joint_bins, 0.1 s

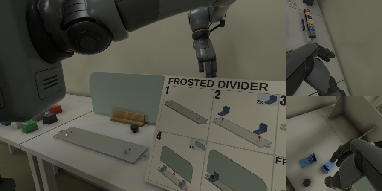R joints 48 107 -58 79 -81 99 -4, 423 -585 234, 35 -18 -92, -93 7 -36, 36, tips 17 20 124, 26 73 125, 6 73 125, -13 40 67. L joints 33 70 -7 129 -122 74 -45, 538 126 374, 54 -75 -38, -63 -66 40, 96, tips 17 13 122, 29 -106 123, 6 -107 125, -18 -107 121. Torso joints 675. Base. Camera -323 -357 363, 96 5 -28, 4 -100 -5

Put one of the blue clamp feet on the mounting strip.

121 121 124 120 135 124 131 96 128 128 128 128 128 128 128 128 128 128 128 128 128 128 128 128 128 128 128 255 128 128 128 128 128 128 128 128 128 128 128 128 128 128 128 128
